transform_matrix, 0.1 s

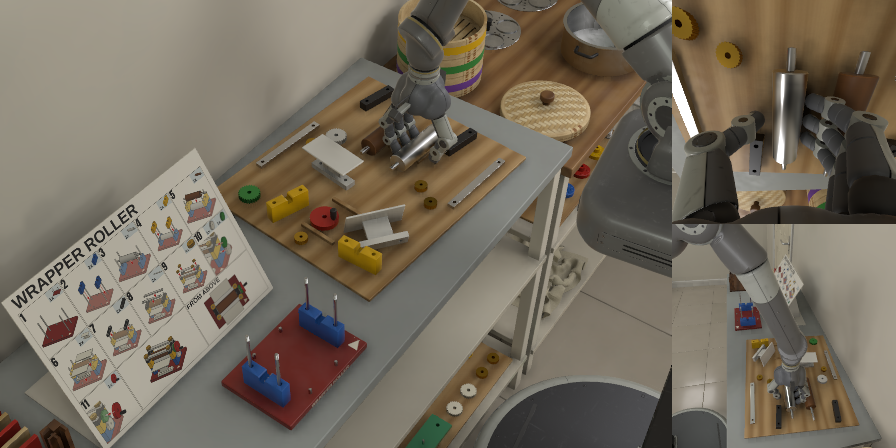R 560 -173 36, 0 0 -100, 97 -23 0, 52, tips 0 -39 176, 30 36 178, 0 36 178, -30 37 178. Base. Camera -48 1265 1397, 34 -61 -71, -88 -47 -2
matrix: 0.228 0.974 0.003 0.560 0.974 -0.228 -0.002 -0.173 -0.002 0.004 -1.000 0.036; gripper: 0.052; thumb: 0.000 -0.039 0.176; index: 0.030 0.036 0.178; middle: 0.000 0.036 0.178; ring: -0.030 0.037 0.178
base: 0.000 0.000 0.000

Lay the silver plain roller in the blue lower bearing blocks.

matrix: 0.220 0.975 -0.001 0.561 0.975 -0.220 -0.001 -0.173 -0.002 -0.001 -1.000 0.035; gripper: 0.053; index: 0.030 0.037 0.178; middle: 0.000 0.038 0.178
